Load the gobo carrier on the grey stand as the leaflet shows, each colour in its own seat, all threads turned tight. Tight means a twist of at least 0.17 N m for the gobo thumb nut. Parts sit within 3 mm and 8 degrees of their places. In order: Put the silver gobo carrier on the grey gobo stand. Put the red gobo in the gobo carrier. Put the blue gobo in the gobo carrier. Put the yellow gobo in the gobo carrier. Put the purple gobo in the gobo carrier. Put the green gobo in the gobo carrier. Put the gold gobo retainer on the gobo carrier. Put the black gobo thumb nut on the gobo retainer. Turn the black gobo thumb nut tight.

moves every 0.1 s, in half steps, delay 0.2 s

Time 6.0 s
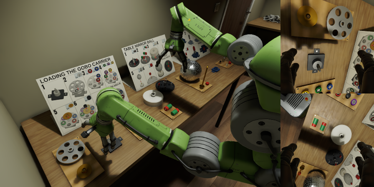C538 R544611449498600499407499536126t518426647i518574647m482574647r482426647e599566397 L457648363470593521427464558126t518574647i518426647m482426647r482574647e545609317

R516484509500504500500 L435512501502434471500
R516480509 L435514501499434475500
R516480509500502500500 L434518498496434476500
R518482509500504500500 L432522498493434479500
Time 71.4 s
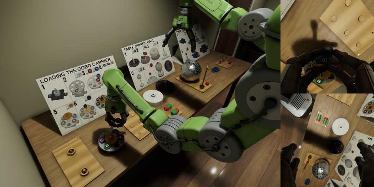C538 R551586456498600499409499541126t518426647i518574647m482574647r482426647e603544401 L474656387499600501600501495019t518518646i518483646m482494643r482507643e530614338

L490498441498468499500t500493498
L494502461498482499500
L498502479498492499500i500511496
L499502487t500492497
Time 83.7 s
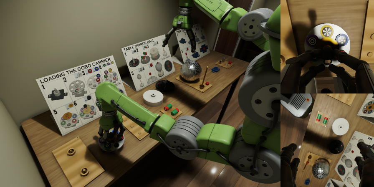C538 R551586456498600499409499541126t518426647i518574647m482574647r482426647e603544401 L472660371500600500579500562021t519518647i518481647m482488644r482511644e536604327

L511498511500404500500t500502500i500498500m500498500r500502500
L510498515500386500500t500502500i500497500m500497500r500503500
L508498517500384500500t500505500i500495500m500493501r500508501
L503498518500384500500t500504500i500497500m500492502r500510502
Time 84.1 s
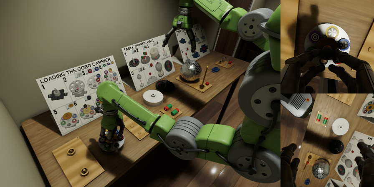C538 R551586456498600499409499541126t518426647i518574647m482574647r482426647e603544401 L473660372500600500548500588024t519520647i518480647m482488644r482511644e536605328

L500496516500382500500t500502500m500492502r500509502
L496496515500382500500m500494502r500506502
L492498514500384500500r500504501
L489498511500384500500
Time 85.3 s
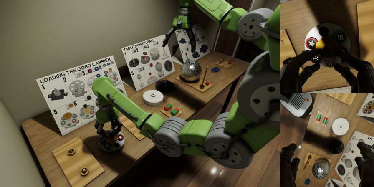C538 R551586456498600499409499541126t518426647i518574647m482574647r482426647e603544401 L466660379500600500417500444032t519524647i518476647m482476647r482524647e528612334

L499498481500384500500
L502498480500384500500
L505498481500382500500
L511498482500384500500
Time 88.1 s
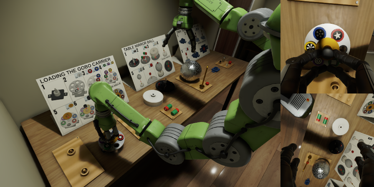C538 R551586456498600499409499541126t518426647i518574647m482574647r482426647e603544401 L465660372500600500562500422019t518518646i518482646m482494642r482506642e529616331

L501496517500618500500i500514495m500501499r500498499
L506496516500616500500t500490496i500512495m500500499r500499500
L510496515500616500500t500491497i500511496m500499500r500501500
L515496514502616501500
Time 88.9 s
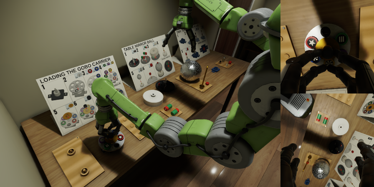C538 R551586456498600499409499541126t518426647i518574647m482574647r482426647e603544401 L467660379500600500410500456020t519518647i518482646m482492642r482507642e528611333

L522496496500618500500
L521496491500616500500
L518496488500616500500
L515496483500618500500
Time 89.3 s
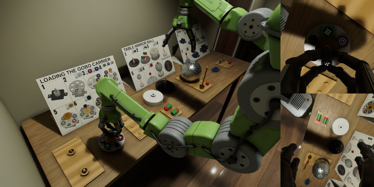C538 R551586456498600499409499541126t518426647i518574647m482574647r482426647e603544401 L471660379500600500409500542020t519517646i518481646m482492642r482507642e532610332

L511496482500618500500t499492497
L507496481500616500500
L503496480500616500500
L499498481499618502500
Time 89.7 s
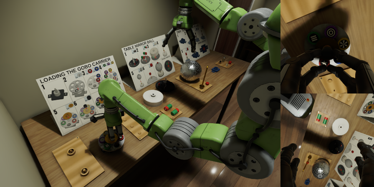C538 R551586456498600499409499541126t518426647i518574647m482574647r482426647e603544401 L473660376500600500475500597020t519517646i518481646m482492642r482507642e535608329

L495496482499618502500
L494496484500608500500
L496496491500568500500
hold
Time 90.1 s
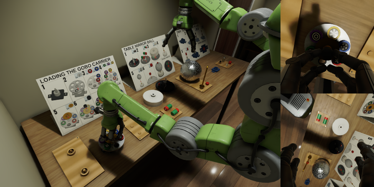C538 R551586456498600499409499541126t518426647i518574647m482574647r482426647e603544401 L473660372500600500560500580020t518517646i518482646m482492642r482507642e536605327

L503496497i500513496m500499500r500501500
hold
hold
Li500513495m500501500r500499500
Lt500496499i500507498m500501500r500499500
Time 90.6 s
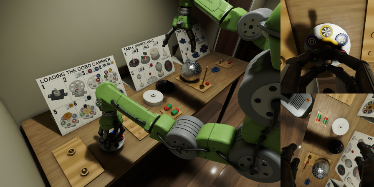C538 R551586456498600499409499541126t518426647i518574647m482574647r482426647e603544401 L472660371500600500581500559020t518517646i518482647m482491642r482508642e536604327

L504496499502496501500t500499500i500501500m500501500r500499500
L508496502502466501500t500501500i500499500m500499500r500501500
L512498508500422500500t500502500i500498500m500497500r500503500
L513498514500394500500t500502499i500498499m500496500r500504500
L508498517500384500500t500503499i500497499m500496500r500504500
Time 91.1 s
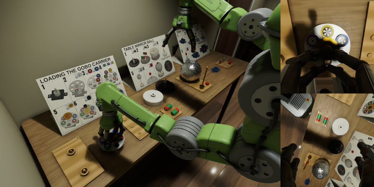C538 R551586456498600499409499541126t518426647i518574647m482574647r482426647e603544401 L472660371500600500574500568022t518519647i518481647m482492643r482507643e536604327

L505498518500382500500t500504500i500496500m500492502r500509502
L501498517500384500500i500497500m500490503r500511503
L498498516500384500500m500491503r500510503
L494498515500384500500m500493502r500507502
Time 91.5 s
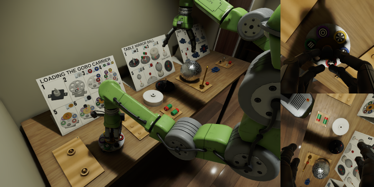C538 R551586456498600499409499541126t518426647i518574647m482574647r482426647e603544401 L474660375500600500498500600029t518522646i518478646m482487643r482512643e535607329

L490498512502384501500
L489498509502382501500
L486496506500382500500
L485496502500384500500
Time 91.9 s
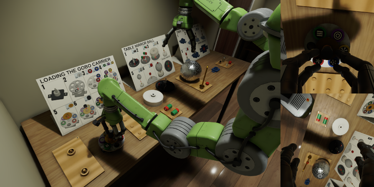C538 R551586456498600499409499541126t518426647i518574647m482574647r482426647e603544401 L472660378500600500421500562032t518524647i518476646m482477646r482522646e533610332

L484498498500384500500
L485498494500384500500
L486498490500384500500
L487496486500382500500
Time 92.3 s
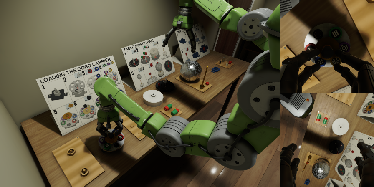C538 R551586456498600499409499541126t518426647i518574647m482574647r482426647e603544401 L468660379500600500403500478032t518524647i518476646m482477646r482523646e529611333

L492498483500382500500
L497498482500384500500
L499498481500384500500
L502496480500382500500
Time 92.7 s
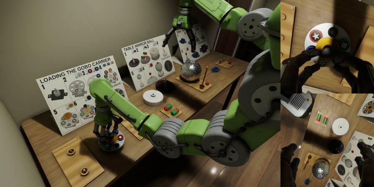C538 R551586456498600499409499541126t518426647i518574647m482574647r482426647e603544401 L465660377500600500457500410032t518524647i518476646m482477646r482523646e527613333

L508498479500384500500
L511498482500384500500
L515498483500384500500
L518498488500384500500
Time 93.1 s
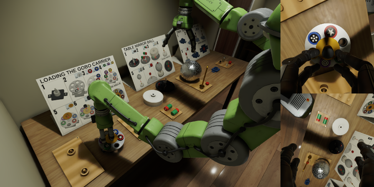C538 R551586456498600499409499541126t518426647i518574647m482574647r482426647e603544401 L465660373500600501542500409032t518524647i518476646m482477646r482523646e528615331

L519498491500384500500
L520498495500384500500
L518498497500408500500
L509498498500456500500
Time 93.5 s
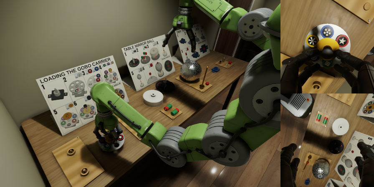C538 R551586456498600499409499541126t518426647i518574647m482574647r482426647e603544401 L468660370500600501597500475032t518524647i518476646m482477646r482523646e531619329

L504498499
hold
hold
L502498499500504500500t500495500i500504500m500504500r500496500
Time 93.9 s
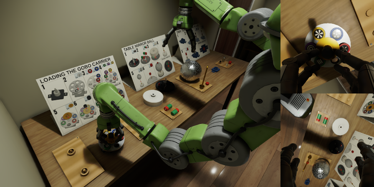C538 R551586456498600499409499541126t518426647i518574647m482574647r482426647e603544401 L470660370500600500598500517032t518524647i518476646m482477646r482523646e532620329

hold
L501496498500504500500t500495500i500504500
L501496498500506500500t500496500i500504500m500504500r500496500
L501498498500508500500t500499500i500501500m500499500r500501500
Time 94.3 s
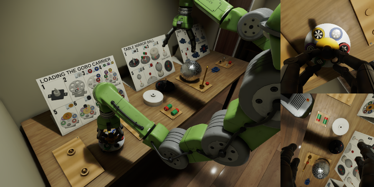C538 R551586456498600499409499541126t518426647i518574647m482574647r482426647e603544401 L470660370500600500599500515025t518520647i518479646m482480646r482520646e532620329

L501498498500516500500t500495498i500506498m500505498r500495498
L494498498500554500500t500489496i500515495m500514495r500486495
L487498501500594500500t500483493i500523490m500522491r500478491
L484498504500612500500
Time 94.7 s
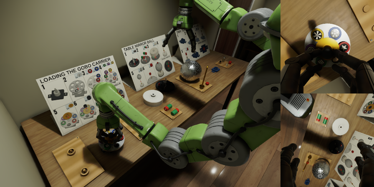C538 R551586456498600499409499541126t518426647i518574647m482574647r482426647e603544401 L469660370500600500600500502021t518518647i518481646m482483645r482517645e531619329

L485498508500616500500t500482492i500523490m500512495r500488495
L489496511499618502500t500484494i500520492m500508497r500492497
L492496514501618502500t500485494i500518493m500506498r500494498
L496498515502616501500t500486495i500517494m500505498r500495498
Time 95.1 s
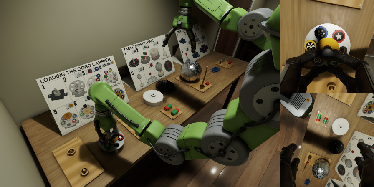C538 R551586456498600499409499541126t518426647i518574647m482574647r482426647e603544401 L466660372500600500568500427019t518518646i518483645m482494641r482506641e529617330

L499496518500616500500t500487496i500515495m500503499r500497499
L503496518500618500500t500489496i500514495m500502499r500498499
L508498517500616500500t500490496i500512496m500501500r500499500
L512498516501616502500t500491497i500509497m500498501r500502501
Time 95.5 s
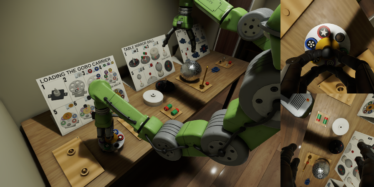C538 R551586456498600499409499541126t518426647i518574647m482574647r482426647e603544401 L465660375500600500485500401019t519518647i518483646m482494642r482506642e527614332

L515498514502618501500t500493498i500508498m500496502r500504502
L518498511500618500500t499494498i500506498m500496502r500504502
L519498505500616500500m500496501r500504501
L520498502500616500500t499495498i501505498m500496501r500504501
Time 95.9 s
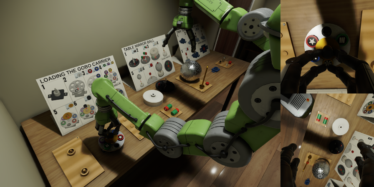C538 R551586456498600499409499541126t518426647i518574647m482574647r482426647e603544401 L467660379500600500414500449020t519518647i518482646m482491644r482509644e528612334

L521498500500616500500i501505499
L522498496500616500500t500494498i501508498m500501500r500499500
L521498491500616500500t500492497i501513496m500505498r500495498
L518498486502618501500t500490497i501515495m500507497r500493497
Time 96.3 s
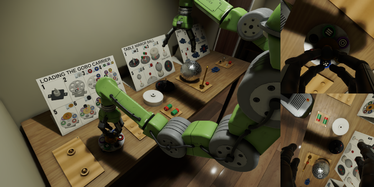C538 R551586456498600499409499541126t518426647i518574647m482574647r482426647e603544401 L470660379500600500406500534021t518517647i518480647m482487645r482513645e531611333

L515498483500618500500t500491497i501514495m500505498r500495498
L511498482500616500500t500492497i501512496m500501500r500499500
L507498481500616500500t500493498i501510497m500498501r500502501
L502498480500618500500t500494498i501508497m500496501r500504501
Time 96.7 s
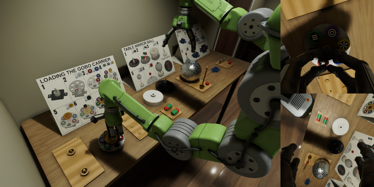C538 R551586456498600499409499541126t518426647i518574647m482574647r482426647e603544401 L473660376500600500468500595020t519517647i518481646m482493643r482507643e534609330

L497498481500618500500t500496499i501506498m500495502r500505502
L495498482500616500500i501505499m500495502r500505502
L492498485500608500500i501505498
L494500490500568500500i501506498m500499500
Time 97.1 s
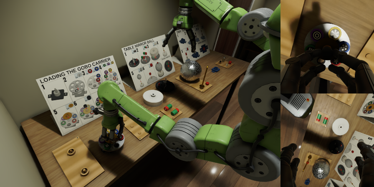C538 R551586456498600499409499541126t518426647i518574647m482574647r482426647e603544401 L473660372500600500553500585021t519518647i518481647m482488644r482511644e536607328

L499498496500524500500i501506498
Li501507498r500499500e502474501
Lt499495498i501508498m500501500r500498499
Lt499494498i501508498m500502500e502482501
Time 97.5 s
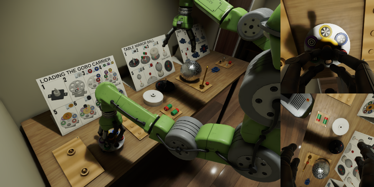C538 R551586456498600499409499541126t518426647i518574647m482574647r482426647e603544401 L472660371500600500583499556021t519518647i518481646m482487645r482513645e535605327

Li501508498
Lt500494498i501508498
Lt500496499i501506499
L504498499500496500500t500499499i500502499m500499500
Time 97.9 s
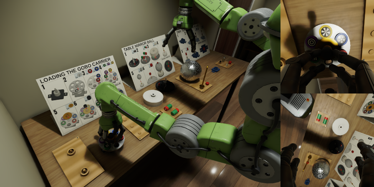C538 R551586456498600499409499541126t518426647i518574647m482574647r482426647e603544401 L472660371500600500583500556021t518518647i518481647m482488645r482512644e535602327

L504498499500486500500t500501500i500499500r500501500
L509500505500446500500t500501500i500499500m500498500r500502500
L514498510499404502500t500502500i500498500m500497500r500503500
L513498514499386502500t500502500i500497500m500496500r500503500
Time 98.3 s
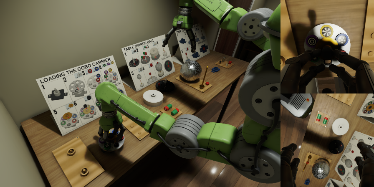C538 R551586456498600499409499541126t518426647i518574647m482574647r482426647e603544401 L472660371500600500576500564023t518519647i518480647m482488645r482512644e536602327

L508498517500384500500t500506500i500494500m500493501r500507501
L503498518502384501500t500504500i500496500m500492502r500508502
L501498517500382500500i500499500r500507502
L496498515500382500500m500495501r500505501
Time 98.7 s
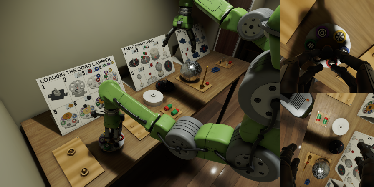C538 R551586456498600499409499541126t518426647i518574647m482574647r482426647e603544401 L474660375500600500502500600031t518523647i518476647m482483645r482517645e536606328

L491496516500384500500
L490496512502384501500
L487498509502382501500r500501500
L484498504500382500500
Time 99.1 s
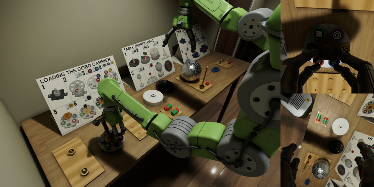C538 R551586456498600499409499541126t518426647i518574647m482574647r482426647e603544401 L472660378500600500424500565032t518524647i518476647m482477647r482523646e533608331

L484496500500384500500
L485498496500384500500
L485498494500384500500
L487498488500382500500
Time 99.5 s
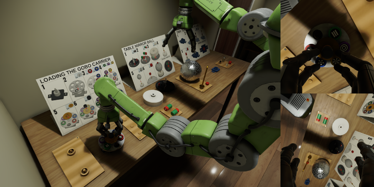C538 R551586456498600499409499541126t518426647i518574647m482574647r482426647e603544401 L468660379500600500402500481032t518524647i518476647m482476647r482524646e530610333

L490496485500382500500
L494496484500384500500
L497498482500384500500
L500498479500384500500
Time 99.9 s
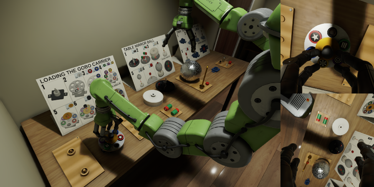C538 R551586456498600499409499541126t518426647i518574647m482574647r482426647e603544401 L465660377500600500453500412032t518524647i518476647m482476647r482524646e527612333

L503498480500384500500
L509498482500382500500
L513498483500392500500
L509498490500434500500
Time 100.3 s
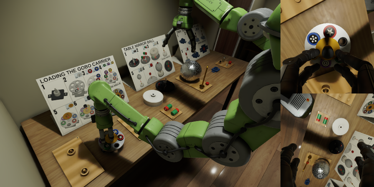C538 R551586456498600499409499541126t518426647i518574647m482574647r482426647e603544401 L465660373500600500539500408032t518524647i518476647m482476647r482524646e528614332

L504498495500476500500
L502498499
hold
Lt500496499i500503500m500503500r500498500
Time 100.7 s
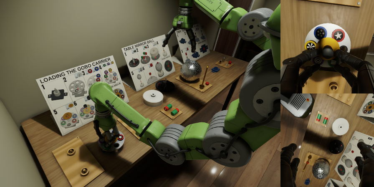C538 R551586456498600499409499541126t518426647i518574647m482574647r482426647e603544401 L466660371500600501573500432032t518524647i518476647m482476647r482524646e529616330

L502498499500502500500t500493499i500505500m500505500r500496500
L502498499500504500500i500505500m500505500
L502498499500506500500t500495500i500505500m500505500r500496500
L502496499500506500500t501500500i500501500m500501500r500499500
L500496500500506500500t500494498i500509497m500509497r500492498
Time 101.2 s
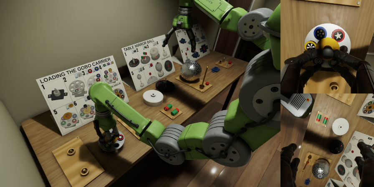C538 R551586456498600499409499541126t518426647i518574647m482574647r482426647e603544401 L466660371500600500572500430023t518519647i518480647m482480647r482521646e529616330

L499498502499514502500t500488495i500519492m500517493r500483494
L498498506499550502500t500483493i500525489m500522490r500478490
L497496512500586500500t500483493i500522490r500484492
L496496513500602500500i500522491m500509496r500490496
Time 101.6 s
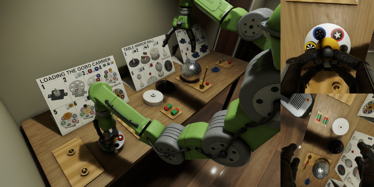C538 R551586456498600499409499541126t518426647i518574647m482574647r482426647e603544401 L465660372500600500567500426020t518519646i518483646m482489644r482513644e529616331

L500496516500606500500t500485494i500520492m500507497r500493497
L504496516502608501500t500486495i500518493m500505498r500495498
L506496516502606501500t500487496i500517494m500504499r500496499
L510496515500606500500t500488496i500516494m500503499r500497499
